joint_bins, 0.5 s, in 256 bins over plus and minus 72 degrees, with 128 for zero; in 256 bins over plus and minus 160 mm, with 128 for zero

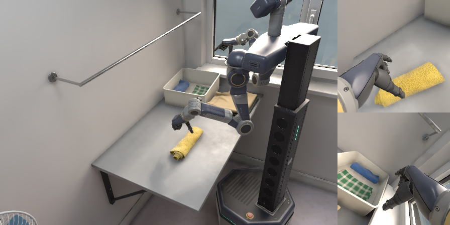R joints 29 32 2 108 46 -93 -32, 521 -278 1061, 38 18 -91, 82 38 42, 70, tips 15 -12 123, 15 104 124, 6 43 74, -10 40 66, -22 39 60. L joints 35 -5 20 121 30 -92 -28, 315 365 869, 0 -18 -98, -97 -25 5, 72, tips 15 12 123, 15 -106 123, 7 -44 74, -10 -40 66, -21 -39 59. Torso joints 602. Base. Camera -543 1229 1808, 62 -55 -56, -70 -71 -7

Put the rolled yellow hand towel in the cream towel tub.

128 128 128 128 128 128 128 187 128 128 128 128 128 128 128 128 128 128 128 128 128 128 128 128 128 128 128 128 128 128 255 128 128 128 133 128 129 126 81 169 126 79 173 122 83 166 128 128 128 128
